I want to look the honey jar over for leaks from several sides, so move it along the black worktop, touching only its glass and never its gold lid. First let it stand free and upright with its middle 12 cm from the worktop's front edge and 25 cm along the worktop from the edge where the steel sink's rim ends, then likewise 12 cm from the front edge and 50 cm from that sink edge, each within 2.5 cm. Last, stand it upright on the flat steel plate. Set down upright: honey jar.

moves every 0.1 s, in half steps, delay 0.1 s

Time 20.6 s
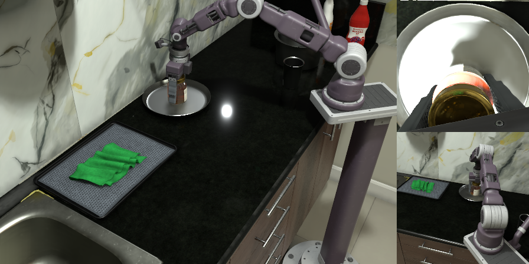C538 R480717581492600503532500595069e538622558

R499502498500500500540
R499502498500500500540
R499502498500500500540
R499502498500500500540
R500502500500500500538
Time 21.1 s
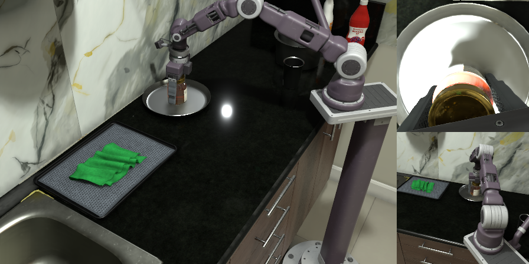C538 R480717581492600503532500595083e537622558

hold
R500498500
R502484499
R504464498
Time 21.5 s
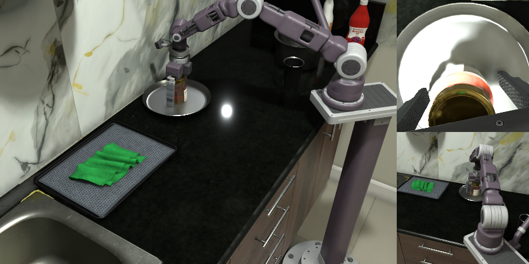C538 R480717581492600503532500595110e537622558

R505436497
R507414497
R507396497
R510390498
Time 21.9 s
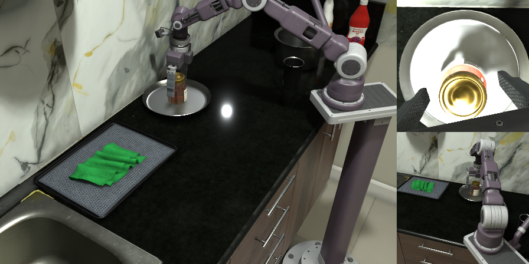C538 R481704580492600503532500595110e540616557

R510392498
R508400498
R506420499
R506444499
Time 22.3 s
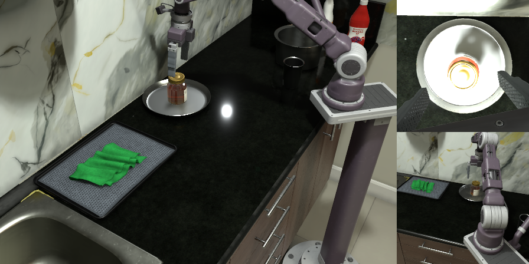C538 R483684580491600503532500595110e546607556

R504470498
hold
hold
hold
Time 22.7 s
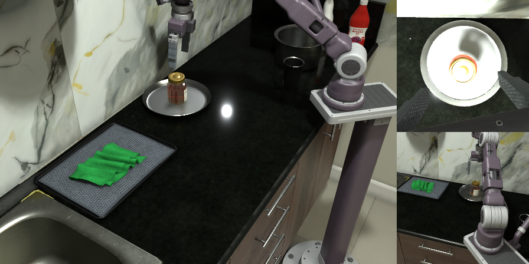C538 R484679580492600503532500595110e547605555

hold
hold
hold
hold
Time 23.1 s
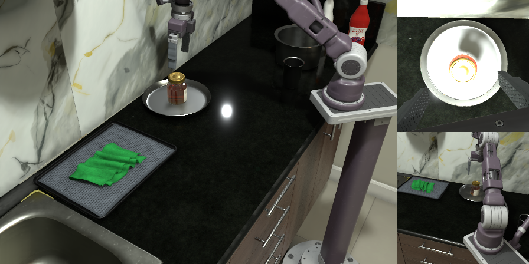C538 R484679580492600503532500595110e547605555

hold
hold
hold
hold
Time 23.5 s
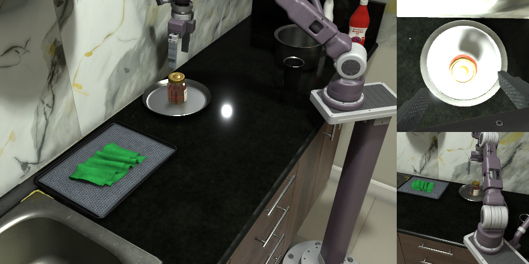C538 R484679580492600503532500595110e547605555

done
